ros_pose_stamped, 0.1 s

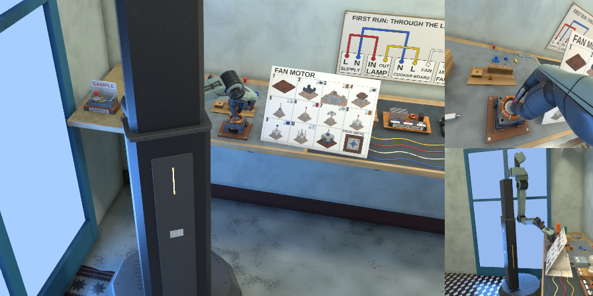R 250 -352 95, 24 10 -97, 50 -87 4, 0, tips 20 42 149, 21 70 150, 9 53 78, -13 51 69. Base. Camera -1432 219 1183, 78 -24 -58, -28 -96 1
pose: {position: {x: 0.2501, y: -0.3520, z: 0.0953}, orientation: {x: -0.957, y: -0.258, z: -0.129, w: 0.016}}
gripper: {position: 0.0002}
thumb: {thumb_x: 0.0198, thumb_y: 0.0421, thumb_z: 0.1486}
index: {index_x: 0.0214, index_y: 0.0699, index_z: 0.1501}
middle: {middle_x: 0.0085, middle_y: 0.0529, middle_z: 0.0784}
ring: {ring_x: -0.0133, ring_y: 0.0507, ring_z: 0.0692}
base: {forward: 0.0000, left: 0.0000, turn_left: 0.000}

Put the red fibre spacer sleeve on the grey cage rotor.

pose: {position: {x: 0.2501, y: -0.3521, z: 0.0842}, orientation: {x: -0.958, y: -0.257, z: -0.129, w: 0.014}}
gripper: {position: 0.0000}
thumb: {thumb_x: 0.0198, thumb_y: 0.0472, thumb_z: 0.1476}
index: {index_x: 0.0223, index_y: 0.0643, index_z: 0.1483}
middle: {middle_x: 0.0085, middle_y: 0.0539, middle_z: 0.0784}
ring: {ring_x: -0.0133, ring_y: 0.0507, ring_z: 0.0693}
